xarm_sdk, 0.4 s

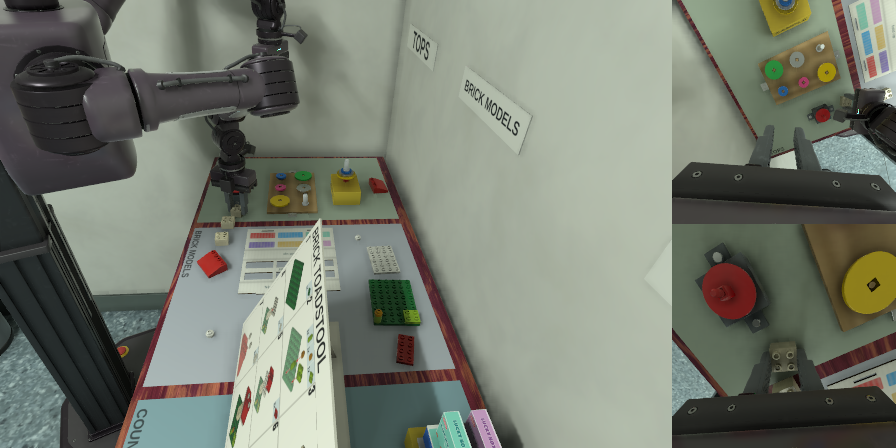R 348 71 20, 0 -1 -100, 71 -70 0, 30. L 515 200 291, 0 0 -100, -78 -63 0, 25. Base. Camera 146 -841 642, 40 70 -59, 88 -47 4
right.set_servo_cartesian([348.1, 70.5, 19.9, 179.8, 0.3, 45.4])
right.set_gripper_position(235)
left.set_servo_cartesian([515.5, 199.9, 290.7, 179.9, -0.1, -51.0])
left.set_gripper_position(191)
base.move(0.0, 0.0, 0.0)

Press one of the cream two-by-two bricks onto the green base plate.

right.set_servo_cartesian([369.1, 26.3, 54.9, 179.9, 0.3, 47.8])
right.set_gripper_position(3)
left.set_servo_cartesian([515.0, 202.6, 290.8, 179.9, -0.1, -51.0])
base.move(-0.1, 0.1, 0.0)
